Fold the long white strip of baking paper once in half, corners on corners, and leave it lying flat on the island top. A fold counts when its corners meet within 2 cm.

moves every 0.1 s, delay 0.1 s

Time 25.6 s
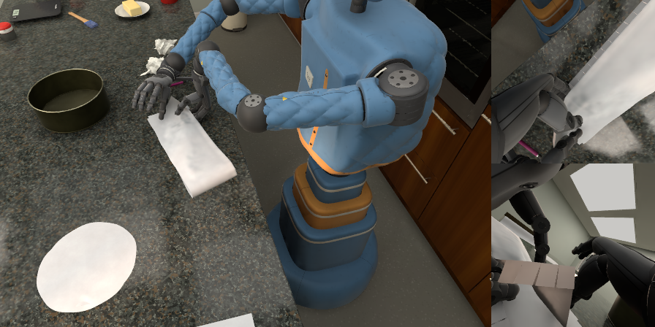C548 R427686469479561424483421441096t518490623i529606623m506607625r482607621e487646571 L450693472421557478446418480026t517474623i525432624m506433625r486432621e506643414

R500500503
Rt499494498
Lm500481502
Rt499494498
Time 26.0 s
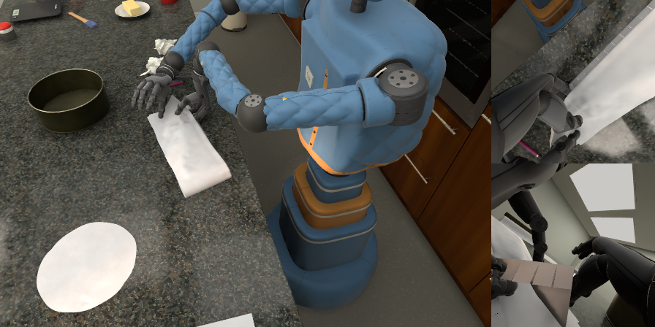C548 R427686470479561424483421441096t517489623i529606623m506607625r482607621e487646571 L450693472421557478446418480026t517474623i525432624m506433625r486432621e506643414

hold
Rt499494498 Lm500481503
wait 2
L504500500
Rt499494498 L507496501
L514496505m500484502
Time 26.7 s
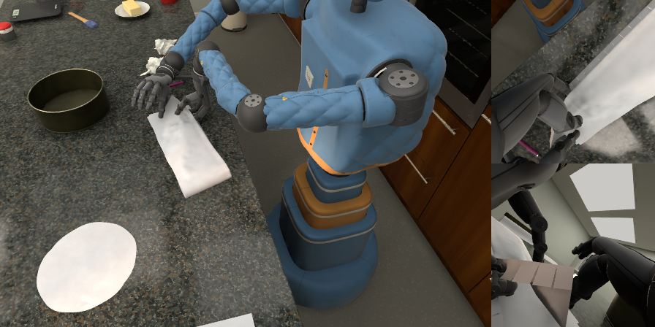C548 R427686470479561424483421441096t517488622i529606623m506607625r482607621e487645571 L450692472421557478446418480027t517474623i525432624m506430625r486432621e506643414

Rt498494497 L520498508t500502500i500499500m500487500r500498500
L526498509m500492500
Rt498494497 L529496509499500501500t500504500i500496500m500492499r500496500
L526488504496498506500m500495499
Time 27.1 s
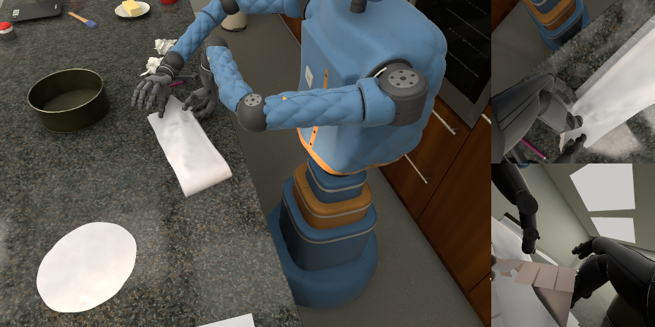C548 R427686470479561424483421441096t517487622i529606623m506607625r482607621e487645571 L457691475421557478446418480034t517476623i526431624m506420626r485431621e506643414

Rt499494498 L520479497493496512500t500506500i501494500m500496499r500495500
L512474490492494515500m500505499
Rt500494498 L507475485493493515500m500509499
L503484489496496510500m500509499
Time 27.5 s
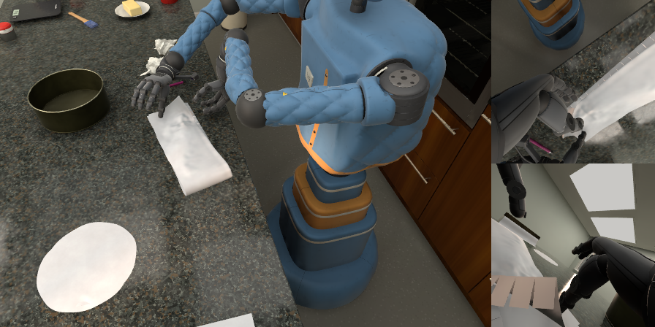C548 R427686470479561424483421441096t516487622i529606623m506607625r482607621e487645571 L465683474415543469460410485044t517481623i526426624m506415625r485426621e506640415

Rt500495498 L501494495
hold
Lm500501500
hold
